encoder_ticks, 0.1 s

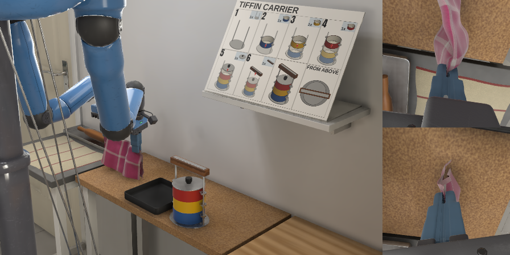R joints -39 20 80 -1 -99 -67, 457 84 123, 2 0 -100, -96 -27 -2, 2. L joints 8 4 104 3 -108 -100, 457 255 141, 1 -5 -100, -100 5 -1, 2. Torso joints 772. Base. Camera -792 -1335 876, 69 64 -34, 68 -74 0
1606,2276,2958,2040,921,1286,2,2136,2099,3234,2085,815,913,2,772,0,0,2048

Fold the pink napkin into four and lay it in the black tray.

1633,2245,3040,2039,868,1357,5,2118,2099,3251,2069,807,926,0,772,0,0,2048
